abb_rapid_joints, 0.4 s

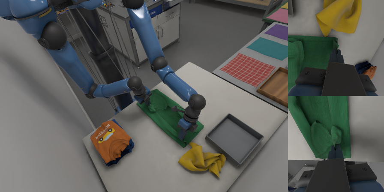R joints -38 -5 119 9 -107 41, 327 23 69, 0 20 -98, 1 -98 -20, 5. L joints -10 29 67 26 -87 12, 616 19 55, 7 -46 -89, 0 -89 46, 4. Torso joints 691. Base. Camera 790 -222 796, -56 28 -78, 61 78 -16
T_ROB_R: MoveAbsJ [-38.2,-4.5,119.0,9.4,-106.8,41.2], vmax, fine, tool0;
T_ROB_R: g_MoveTo 4.8;
T_ROB_L: MoveAbsJ [-10.3,29.0,67.1,25.9,-86.7,11.9], vmax, fine, tool0;
T_ROB_L: g_MoveTo 3.9;
Set_torso [690.8];
Set_base [0.0,0.0,0.0];

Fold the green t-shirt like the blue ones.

T_ROB_R: MoveAbsJ [-45.5,0.6,109.9,4.2,-106.4,46.5], vmax, fine, tool0;
T_ROB_R: g_MoveTo 5.9;
T_ROB_L: MoveAbsJ [-4.6,27.8,62.9,35.3,-83.6,4.0], vmax, fine, tool0;
T_ROB_L: g_MoveTo 5.6;
Set_base [0.0,0.1,0.0];
